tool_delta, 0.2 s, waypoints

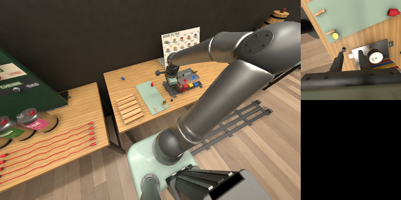R 131 549 474, 2 100 0, -17 0 98, 37. Base. Camera 677, 0 83 56, 100 0 0

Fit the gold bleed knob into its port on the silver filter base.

R520466513500501468500 B500500500
